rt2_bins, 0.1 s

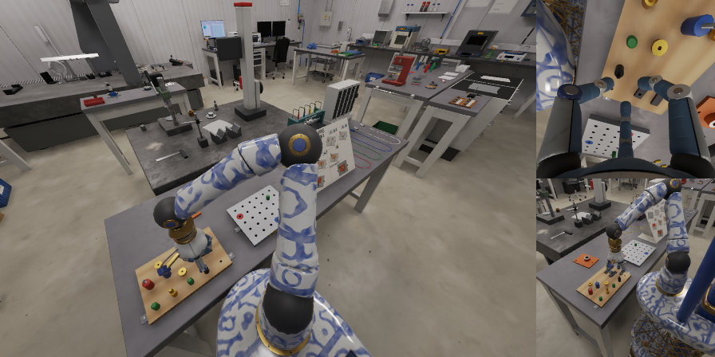R 341 119 90, -1 -1 -100, 100 -10 -1, 40, tips 0 -28 146, 24 14 146, -24 14 146. Base. Camera 5 100 685, 57 -45 -68, -62 -79 0

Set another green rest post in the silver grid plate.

0 124 141 124 128 128 130 182 128 128 128 128 128 128 128 128 128 128 128 128
